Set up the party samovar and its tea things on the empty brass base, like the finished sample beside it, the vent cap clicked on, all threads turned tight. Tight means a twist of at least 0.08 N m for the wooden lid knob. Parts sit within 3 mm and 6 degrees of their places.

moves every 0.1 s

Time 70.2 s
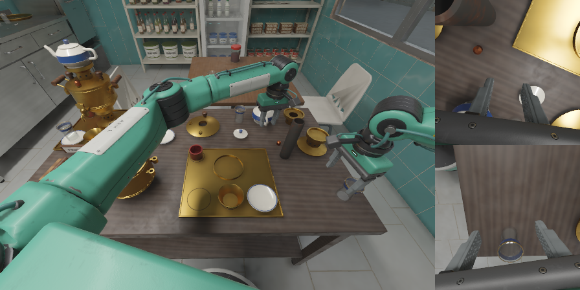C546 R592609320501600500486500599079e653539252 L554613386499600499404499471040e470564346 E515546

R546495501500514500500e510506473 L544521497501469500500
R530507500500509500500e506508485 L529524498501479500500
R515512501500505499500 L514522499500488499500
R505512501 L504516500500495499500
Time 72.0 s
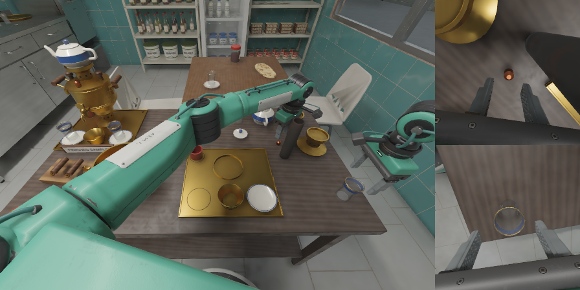C546 R607612320501600500501500600079e656543243 L569627385500600499421499439040e488569338 E515546

L498519497
L498524497
L498521498
L498514498
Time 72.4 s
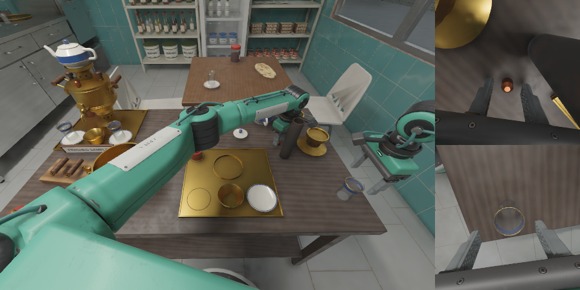C546 R607612320501600500501500600079e656543243 L569637385500600500421500439040e488575337 E515546

L499505499
hold
hold
L498499499501500500466
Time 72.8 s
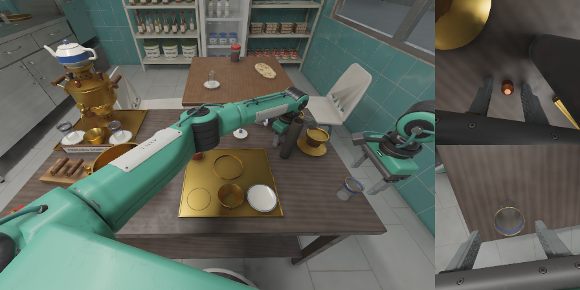C546 R607612320501600500501500600079e656543243 L569638385500600500421500439040e488575337 E515546

hold
hold
hold
hold
hold
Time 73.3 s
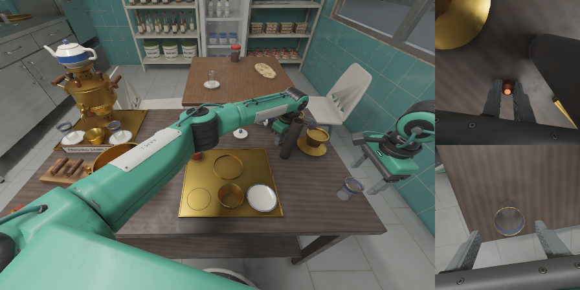C546 R607612320501600500501500600079e656543243 L569638385500600501421501439017e487576337 E515546

L499491499
L499482499
L496470500
L489462502500499500500e490481508
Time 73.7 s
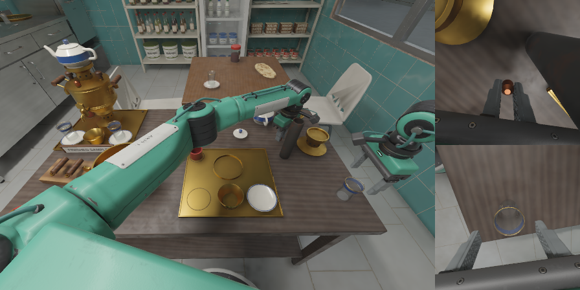C546 R607612320501600500501500600079e656543243 L568629385500600501421501439017e486572338 E515546

L476459506500497500500e477479514
L463462510499496500500e464483516
L450475515499495500500e455493517
L440489518500494500500e447500516
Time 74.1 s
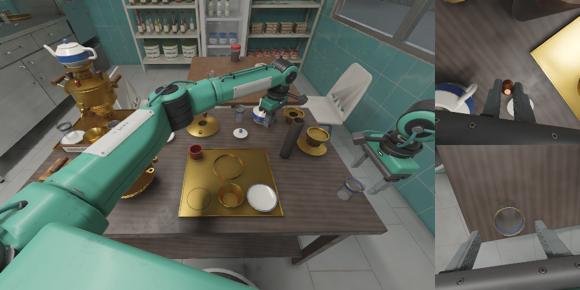C546 R607612320501600500501500600079e656543243 L550615391500600501425501434017e470565346 E515546

L436498518499493500500e445505512
L437501518499493500500e449505508
R499500499 L437504518500493500500e450505505
L436503518500493500500e450503502
